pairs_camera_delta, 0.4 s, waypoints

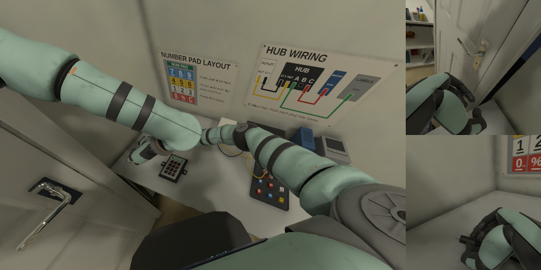R -216 22 756, -80 47 38, -16 -77 62, 2, tips 14 28 90, 16 47 91, 5 37 57. L -199 34 410, -55 -17 82, 55 -81 20, 5, tips 14 -27 90, 15 -52 92, 5 -36 62. Base. Head -15 47. Camera 620, 2 -63 -78

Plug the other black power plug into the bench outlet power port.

R: position x=+1 y=-10 z=-13 rotation rx=+0.0 ry=+0.0 rz=+0.0 grip=-2 thumb thumb_x=+1 thumb_y=+6 thumb_z=-2 index index_x=+1 index_y=-7 index_z=-3 middle middle_x=+0 middle_y=+0 middle_z=-4 | L: position x=+0 y=+0 z=+0 grip=+1 thumb thumb_x=+0 thumb_y=+0 thumb_z=+0 index index_x=+0 index_y=+0 index_z=+1 middle middle_x=+0 middle_y=+0 middle_z=+0 | base forward=+0 left=+0 turn_left=+0.0
